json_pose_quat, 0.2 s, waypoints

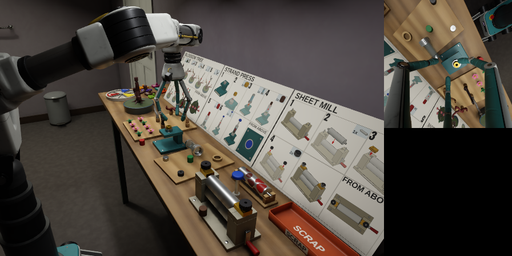R 587 -6 137, 1 -2 -100, -52 85 -2, 58, tips 0 -35 199, 31 18 199, -31 18 199. Base. Camera 305 -928 533, 32 85 -42, 93 -36 0
{"arm": {"position": [0.587, -0.006, 0.137], "rotation": [0.000, 0.272, -0.962, 0.011], "gripper": 0.058, "thumb": [0.000, -0.035, 0.199], "index": [0.031, 0.018, 0.199], "middle": [-0.031, 0.018, 0.199]}, "base": [0.000, 0.000, 0.000]}

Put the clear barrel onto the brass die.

{"arm": {"position": [0.595, -0.016, 0.133], "rotation": [0.008, 0.552, -0.834, 0.018], "middle": [-0.030, 0.018, 0.199]}}
